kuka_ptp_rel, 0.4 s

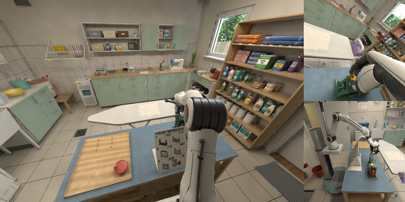R joints 21 24 95 -28 31 22, 703 -255 202, 0 0 -100, 82 -57 0, 21, tips 18 46 177, 37 87 178, 12 90 177, -14 59 88, -31 58 79. Torso joints 587. Base. Camera 30 136 816, 83 -18 -53, -21 -98 0

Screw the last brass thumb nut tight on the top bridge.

PTP_REL {A1 -0.01, A2 0.05, A3 -0.05, A4 -0.02, A5 0.02, A6 0.02}
GRIP(4.2)
SET_thumb({thumb_x 6.4, thumb_y 1.5, thumb_z -0.7})
SET_index({index_x -7.4, index_y 2.7, index_z -0.7})
SET_middle({middle_x -5.4, middle_y -5.8, middle_z -0.8})
